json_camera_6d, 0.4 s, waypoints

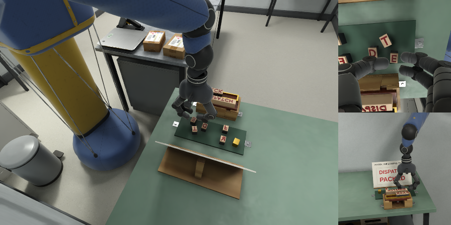R 92 16 696, 5 64 76, -88 -33 34, 20, tips 0 -22 159, 15 21 160, -15 20 160. Base. Camera 589, -5 -64 -76
{"arm": {"position": [0.092, 0.016, 0.696], "rotation": [-0.470, 0.690, -0.551, -0.881, -0.333, 0.335], "gripper": 0.020, "thumb": [0.000, -0.022, 0.159], "index": [0.015, 0.021, 0.160], "middle": [-0.015, 0.020, 0.160]}, "base": [0.000, 0.000, 0.000]}

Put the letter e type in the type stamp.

{"arm": {"position": [0.093, 0.025, 0.705], "rotation": [-0.470, 0.690, -0.551, -0.881, -0.332, 0.336], "gripper": 0.021, "thumb": [0.000, -0.023, 0.159], "index": [0.015, 0.021, 0.160], "middle": [-0.015, 0.020, 0.160]}, "base": [0.000, 0.000, 0.000]}
